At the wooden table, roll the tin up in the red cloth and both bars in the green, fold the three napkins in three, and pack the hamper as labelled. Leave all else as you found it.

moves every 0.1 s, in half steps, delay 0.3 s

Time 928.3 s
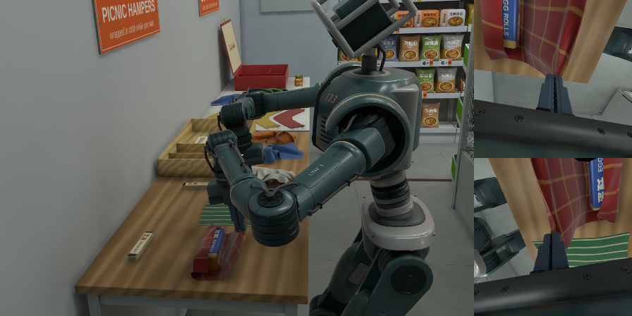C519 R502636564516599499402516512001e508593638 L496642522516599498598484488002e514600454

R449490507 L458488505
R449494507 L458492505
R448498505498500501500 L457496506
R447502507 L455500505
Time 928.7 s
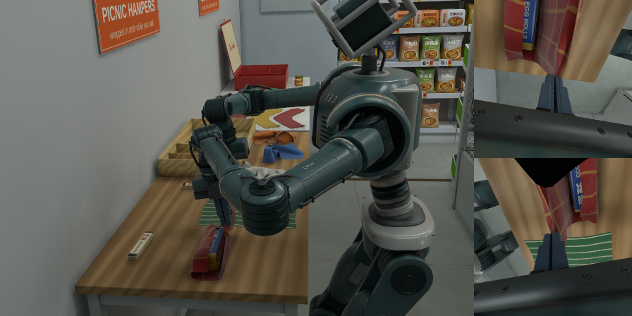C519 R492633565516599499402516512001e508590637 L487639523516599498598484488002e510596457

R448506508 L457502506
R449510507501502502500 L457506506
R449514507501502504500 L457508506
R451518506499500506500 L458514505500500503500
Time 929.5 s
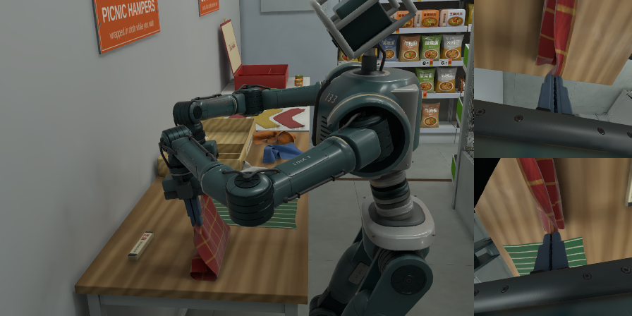C519 R471637568513599498402513513001e507590631 L469641526514599498598485488002e504597466

R464540506501500507500 L468532505501500507500
R468542505501500507500e501506492 L472534504501500507500
R471544505501500507500e500508490 L475536504501500507500
R475546504501500507500e503522490 L480540503501500507500
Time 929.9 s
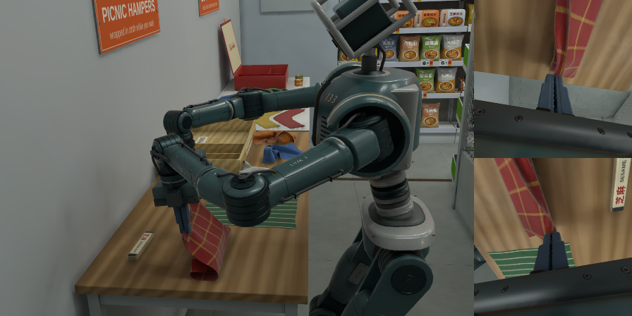C519 R462644570509600499401509513001e506592628 L462647527510599499599489488002e503599469

R480548503501500507500e504532489 L482542504502500506500
R486550501501500507500e505528493 L487542503502500506500
R490550500501500507500 L491542502501500507500
R496552501 L498544501501500507500
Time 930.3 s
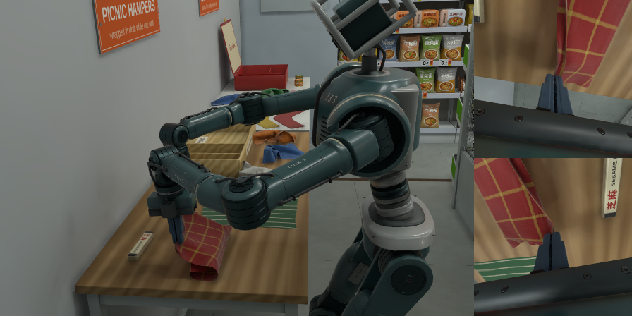C519 R457655570504600500401504512001e507596625 L457656527505600500599494488002e503602471

R501552502501500504500 L503542500501500507500
R510550500 L510542500
R517546499 L517538499
R524536499 L522532498
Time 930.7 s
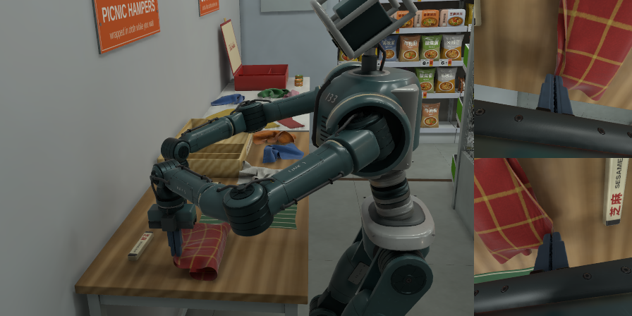C519 R456664571501600500401501512001e508602624 L457664528501600500599499488002e504606471

R529526498 L520524497
R527516499 L519518498
R520510499 L514514499
hold
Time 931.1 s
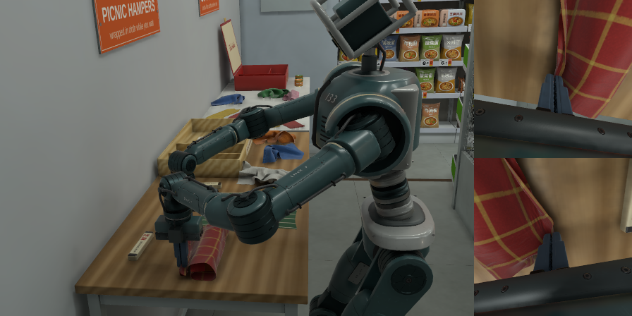C519 R461672570500600500401499512001e510606627 L460671527500600500599500488002e506609469

R504502499
hold
hold
R496500501500500497510 L497500500501500502510
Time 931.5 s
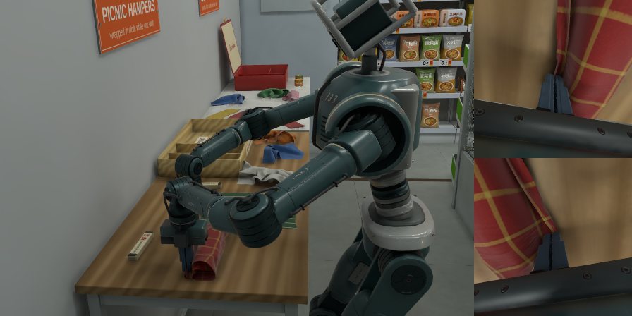C519 R463673570500600500401500512001e510607628 L462673527500600500599499488002e507610468

L493502501
R496500501500500500500 L493502501500500500500
R497500500 L494500502
R497500500 L496498501
hold
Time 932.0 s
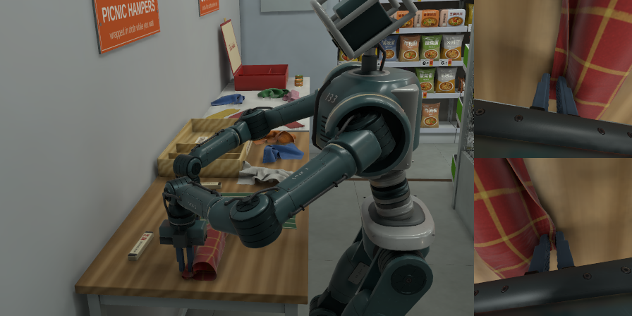C519 R463673570501600500401501512011e510607628 L461673527500600500599500488012e507610469

hold
hold
R484494502 L491498502
R469486506500504500500 L484496502
R470466516500510500500 L477490503
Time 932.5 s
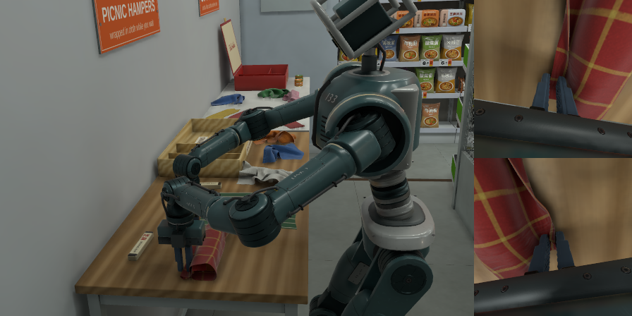C519 R462673570500600500401500512011e510607627 L461673527500600500599500488012e507610469

R480446526500518500500 L473484501
R489434531500524500500e493464533 L473476501
R496434534500526500500 L477472500
R503442539500530500500 L482470496
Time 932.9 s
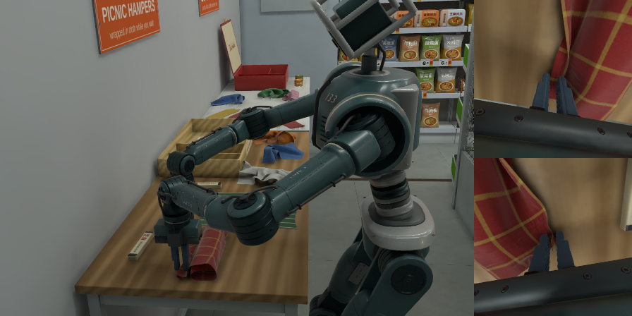C519 R457669572501600500401500517011e509604627 L457672528500600500599500488012e505609471

R507452541500534500500 L482468496
R511470543499536498500 L483468495
R514486543500534497500 L485470497
R514498543502534499500 L483470495
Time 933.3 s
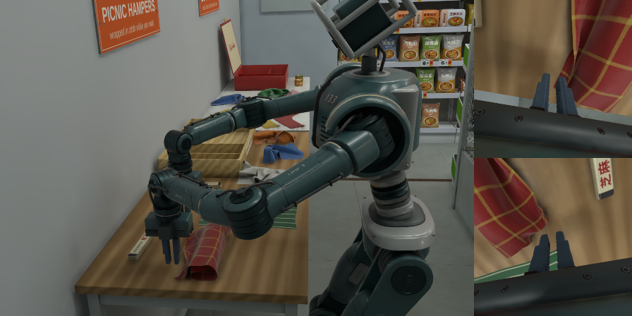C519 R457656580500600500407500537011e509598636 L453666527500600500599500488012e503606473

R515504542500536500500 L482470496
R516506543500536500500 L478472495
R516506543502536499500 L475474494500500503500
R515504542502536499500 L471482492500502503500
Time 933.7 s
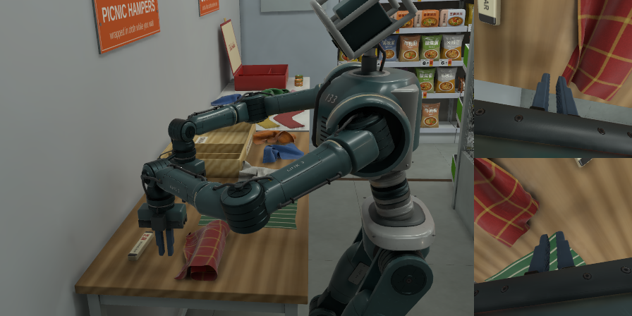C519 R459653589500600500419500559011e511599645 L449659526500600500599500488012e502603474

R515506542500536500500 L467488490501502504500
R516506543500536500500e519498541 L464496490501502504500
R516506543500536500500 L464500490499502506500
R515504542500536500500 L466504489499502506500
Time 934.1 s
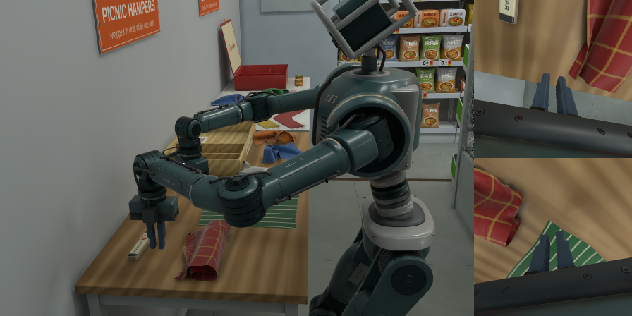C519 R463654598500600500438500578011e515600654 L444655525499600500599501487012e500601476

R515506542499536498500 L464506487501502504500
R515504542500536497500 L463506489501502504500
R516504543502536499500 L464504490501502504500
R516504543500534500500 L466504489501502507500
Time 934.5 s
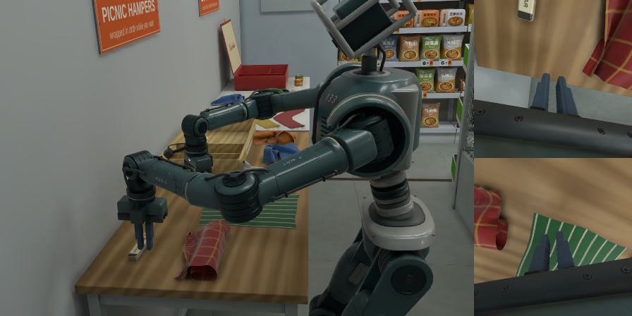C519 R466655607500600500461500592011e520600662 L436655523496600501599505486012e499601478

R515506542500534500500 L466504489
R514504537500532500500 L468504492501502504500
R512504531500528500500 L471504492501502504500
R510502525500522500500 L479504493
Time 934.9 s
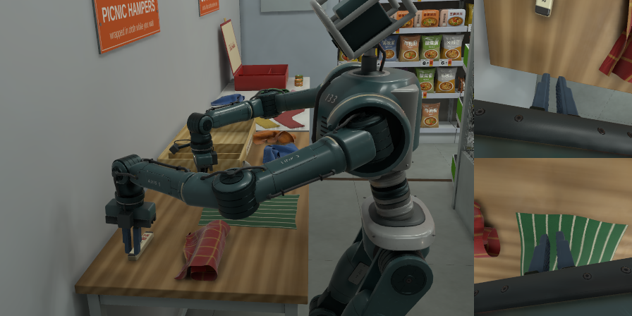C519 R469656616500600500486500599011e525601668 L429656520492600501598508484012e497600482

R506502518502514499500 L486502496500500503500
L493502498
R500502503500502500500
R500500500 L500500500
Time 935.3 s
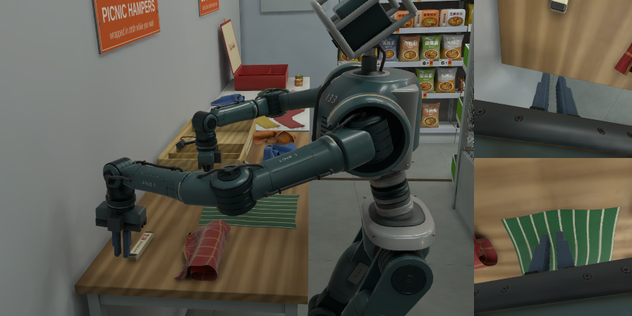C519 R472657622500600500504500600011e529602672 L424657519490599502598510483012e496600485

hold
hold
R500500500 B500497500
B500491500
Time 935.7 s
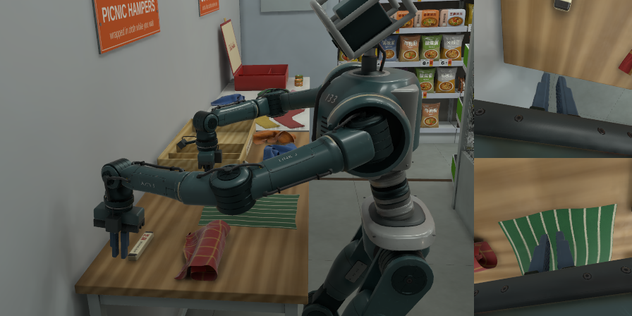C519 R472657622500600500506500600011e529602672 L423657519489599502598511483012e496600485

B501484500
B501478501
B501473501
B501469501
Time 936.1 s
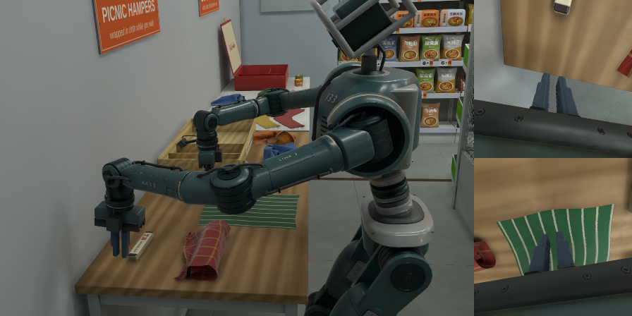C519 R472657625500600500506500600011e529602676 L424657522489599502598511483012e497600488

B501466501
B501464501
B502464501
B502465501
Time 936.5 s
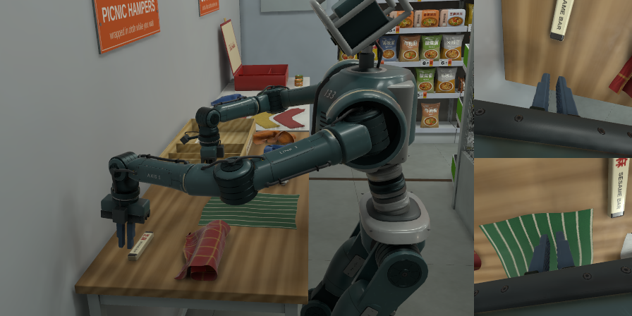C519 R473657638500600500506500600011e530602688 L425657534489599502598511484012e498600500

B501466501
B501469501
B501473501
B501479500
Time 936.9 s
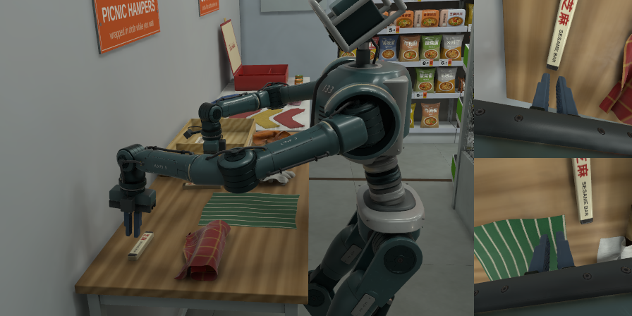C519 R474657652500600500505500600011e531602703 L426657548490599502598511484012e499600515

B501484500
B500490500
hold
hold
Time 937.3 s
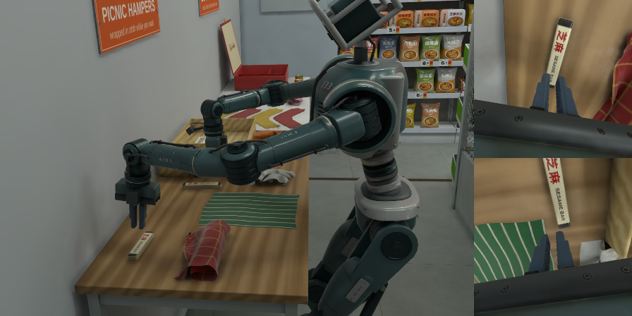C519 R475657662500600500505500600011e531602712 L427657558489599502598511484012e500600524

hold
hold
hold
R501508502500500500536 L500506500500500500536
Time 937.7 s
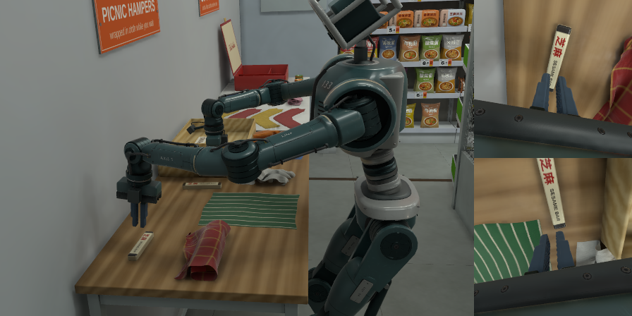C519 R475657662500600500505500600011e532602713 L427657558489599502598511484012e500600525

R501516502 L500516503
R502524506 L499526506
R502530509 L499530506
R502532509 L500532503
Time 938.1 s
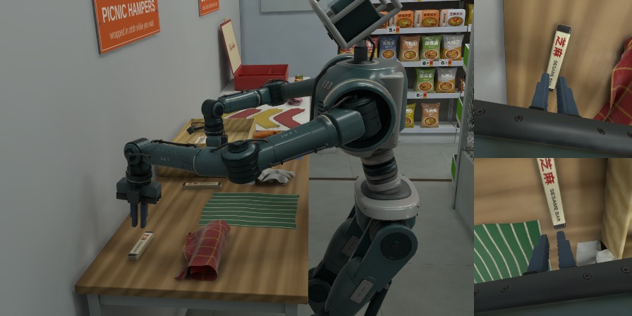C519 R475658663500600500505500600023e532603713 L427658559489599502598511484022e500601526

R501532507 L500532503500502500500
R502530506 L499530506
R502526506 L499526506
R501518504 L500518503
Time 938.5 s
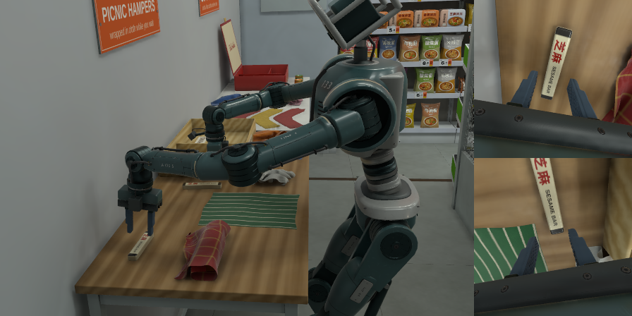C519 R476665664500600500505500600047e533605713 L427665560490599502598511484048e501603528

R500514503 L500512500
L500506500
hold
hold
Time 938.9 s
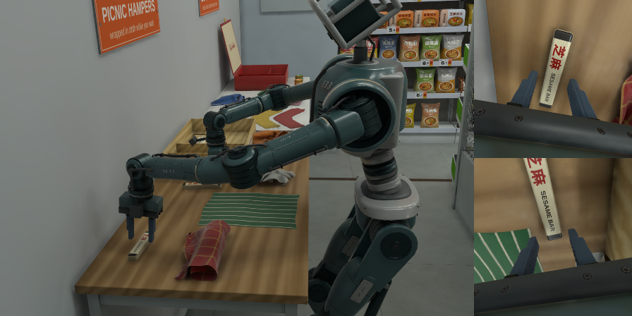C519 R476669665500600500505500600047e534607713 L427669560490599502598511483048e501605529

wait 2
R500502500 L500502500
R500504500 L500504500
R500508500 L498508501
R500510500 L498510501
R500512500 L500510500
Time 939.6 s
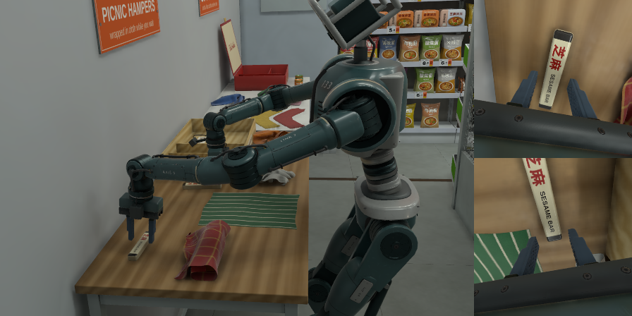C519 R476670665500600500505500600047e534607713 L427669560490599502598511483048e501605530

R500512500 L500510500
R500512500 L500510500
R501512502 L498510501
R501512502 L499510498
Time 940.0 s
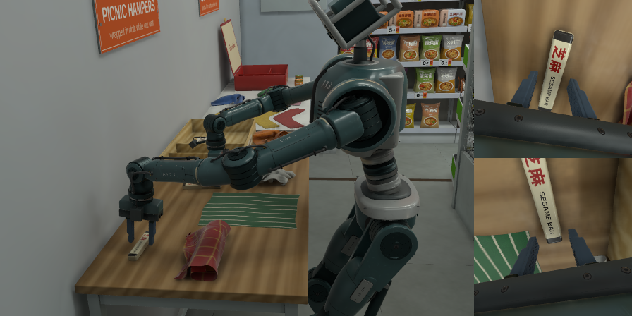C519 R476672665500600500505500600047e534608713 L427671560490599502598510483048e501606530

R500510500 L500508500
L500506500
R500502500
hold
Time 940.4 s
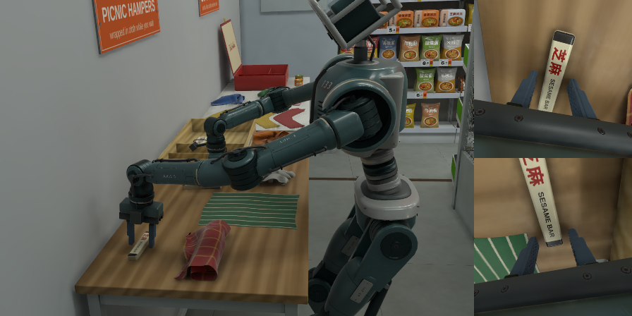C519 R476674666500600500505500600047e534609713 L427674560490599502598510483048e501607531

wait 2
R500500500498502501497 L500500500500500500497
hold
R500500500500500500497 L500500500500500500497
R500500500500500500497 L500500500500500500497
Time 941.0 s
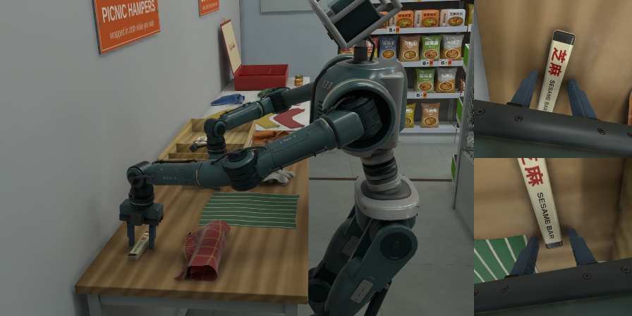C519 R476675665500600500506500600047e534609713 L427674560490599502598511483047e501607532

hold
R500500500500500500497 L500500500500500500497
hold
R499500498500500500497 L500500500500500500497
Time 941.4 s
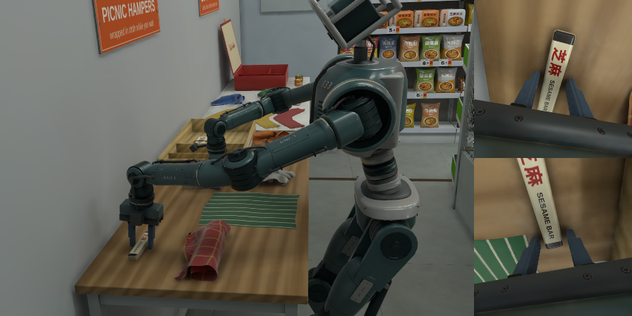C519 R476675666500600500506500600041e535609713 L427674560490599502598510483042e501607532

hold
R500500500500500500497 L500500500500500500497
hold
R500500500500500500497 L500500500500500500497
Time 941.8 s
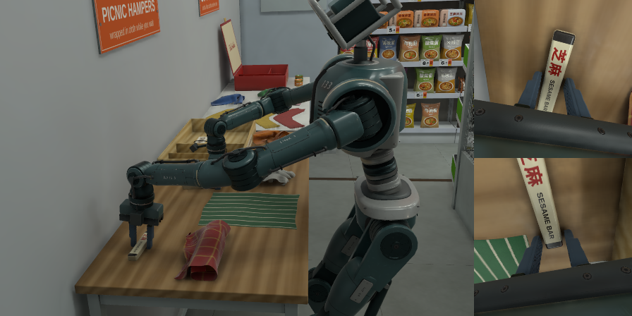C519 R476675665500600500506500600035e534609713 L427674560490599502598511483036e501607532

hold
R500500500500500500497 L500500500500500500497
hold
R500500500500500500497 L500500500500500500497
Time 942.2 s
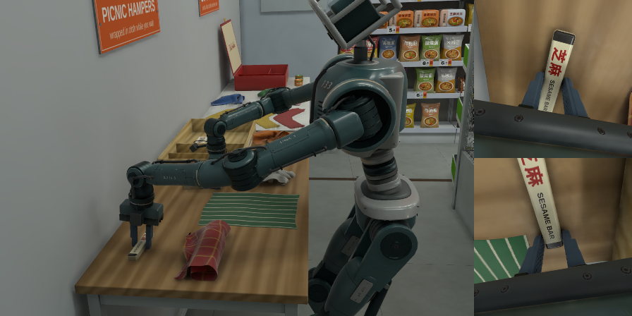C519 R476675665500600500506500600029e534609713 L427674560490599502598511483030e501607532

hold
hold
R500500500500500500497 L500500500500500500497
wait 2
R500486500 L502484503
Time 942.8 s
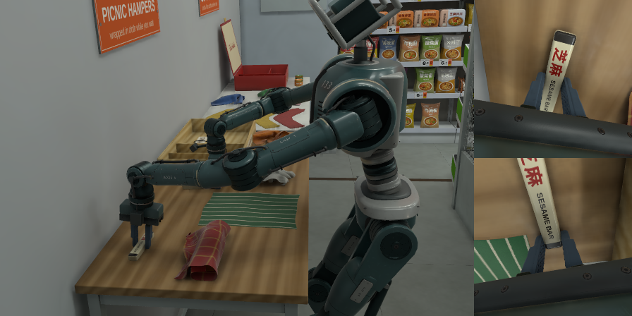C519 R476675665500600500506500600025e534609713 L427674560490599502598510483026e501607532

R501470502500498500500 L506468508
R504454502500494500500 L513456520498500501497
R511450501500488500500 L520454535
R516456500500478500500 L525466551500500500500
R521470504500472500500e508478517 L529480559
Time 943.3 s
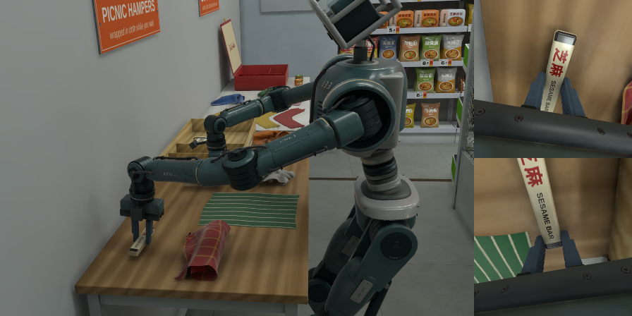C519 R476669666500600500504500600025e535607714 L428669562489599501598511483025e501606529

R524484504500470500500 L531492565502498499500
R524488504500470500500 L531496568e495498519
R524492504500470500500 L531498568
R524492504500470500500 L529496566
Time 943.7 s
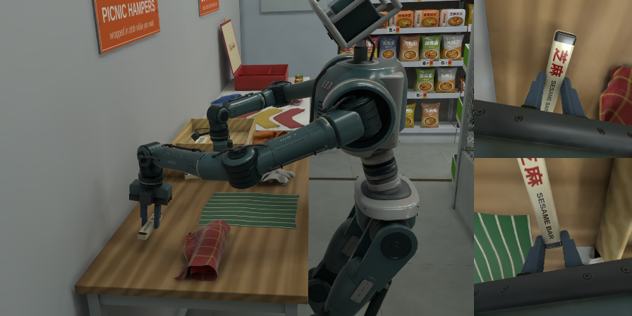C519 R480662666500600500486500599025e536603717 L434663574489599501598511484025e501605530

R524494504500470500500 L531496568500498500500
R522496503500470500500 L531496565
R522496503500470500500 L532496564
R524496501500470500500 L534496562
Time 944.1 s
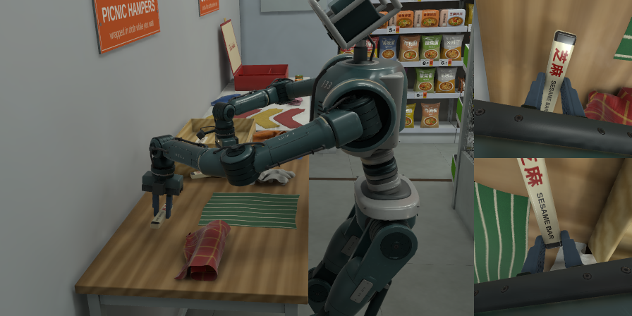C519 R485661667500600500465500594025e539602720 L440663588489599501598511485025e500605536

R524496504500470500500 L540496557500498500500
R524498504500470500500 L550498550
R524498501500470500500 L559500540
R524496501500470500500 L566502529e504508492
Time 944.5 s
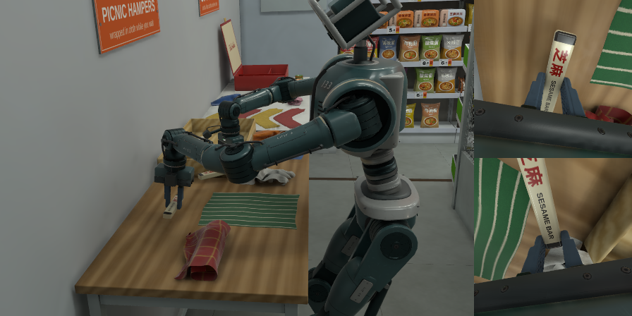C519 R490660668500600500445500583025e542601723 L447662601489599501598511486025e499606542

R522496503500470500500 L567500521502498499500
R524498504500470500500 L569500517
R525500503500470500500 L572502514
R524500501500470500500 L572502514
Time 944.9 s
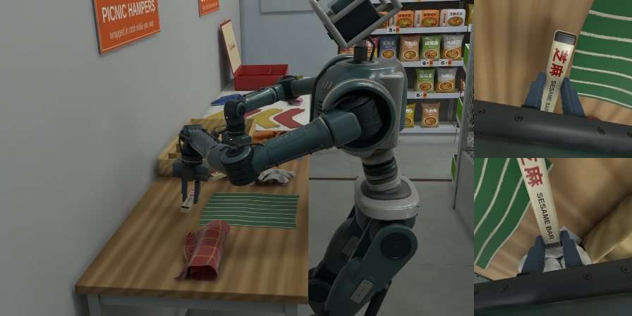C519 R495659668500600500426500567025e545600725 L462662609489599501599511487025e500608541

R524498501500470500500 L571502515
R524498501500470500500 L571502515
R524500501500470500500 L571502515
R522500503500470500500 L571502515
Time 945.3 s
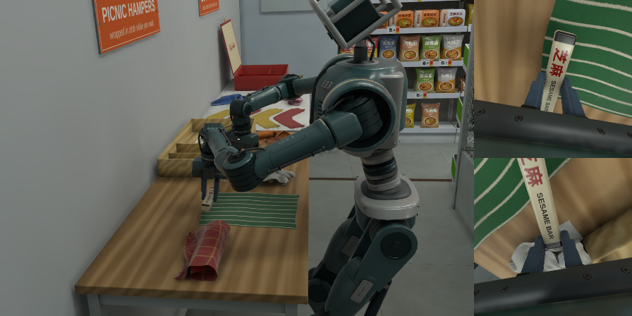C519 R500659669500600500414500552025e548600727 L475662611489599501599511487025e501612539

R522500503500470500500e514490512 L571508515
R524500501498472501500e513486510 L565514515
R521500501498474501500e515492509 L547528511502498499500e506516508
R518498501500476500500 L529538508
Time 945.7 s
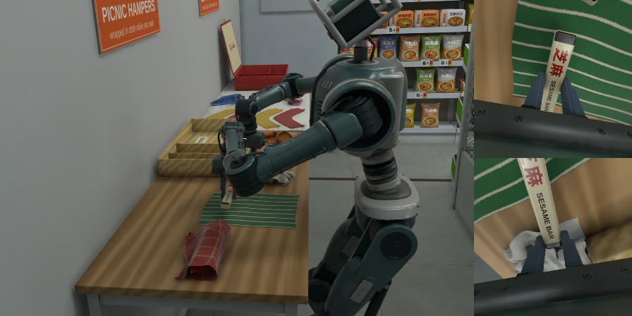C519 R505659669500600500405500532025e551598729 L490663615489599501599511487025e503615540

R514500502500482500500 L514536504
R510500503500488500500 L506528501
R506500501500494500500 L500514500
L500506500
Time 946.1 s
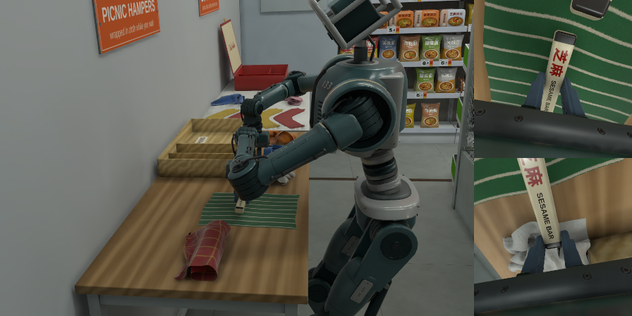C519 R509659669500600500401500515025e553597730 L497670617490599502599511488025e505619541

hold
hold
hold
L500502500
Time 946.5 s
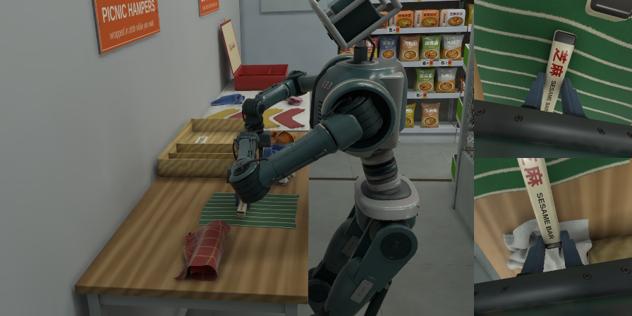C519 R509659670500600500401500512025e554597731 L497672617490599502599511488025e505620541

hold
L500506500
L500508500
L500508500
L500506500
L500504500
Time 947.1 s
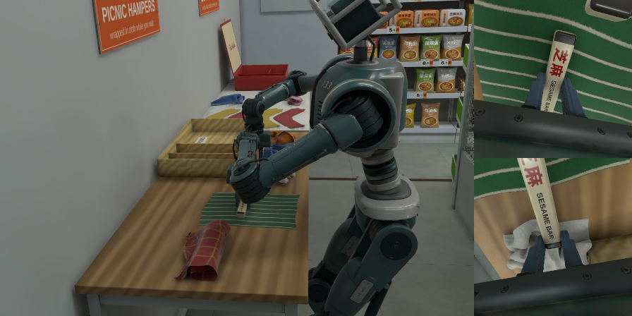C519 R509659670500600500401500512025e554597731 L497673617490599502599511488025e505620541

L500504500
L500500500
hold
hold
